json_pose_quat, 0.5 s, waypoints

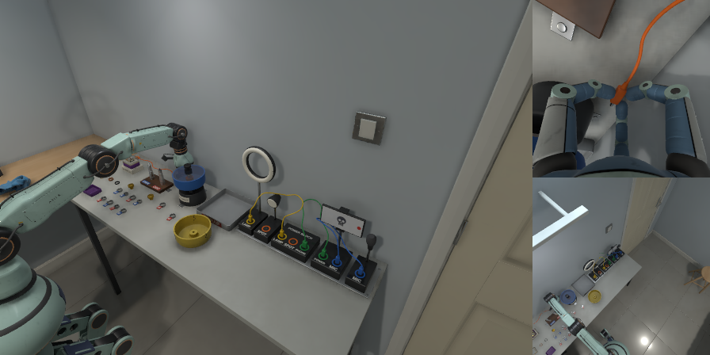R 691 -2 33, 8 0 -100, 100 1 8, 16, tips 0 -18 132, 13 8 130, -13 8 131. Base. Camera -77 -1017 818, 68 49 -54, 57 -82 -1
{"arm": {"position": [0.691, -0.002, 0.033], "rotation": [0.026, 0.702, 0.711, 0.027], "gripper": 0.016, "thumb": [0.000, -0.018, 0.132], "index": [0.013, 0.008, 0.130], "middle": [-0.013, 0.008, 0.131]}, "base": [0.000, 0.000, 0.000]}

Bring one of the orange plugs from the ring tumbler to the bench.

{"arm": {"position": [0.674, 0.008, 0.227], "rotation": [0.098, 0.696, 0.704, 0.101], "gripper": 0.001, "thumb": [0.000, -0.015, 0.130], "index": [0.012, 0.005, 0.130], "middle": [-0.012, 0.007, 0.130]}}
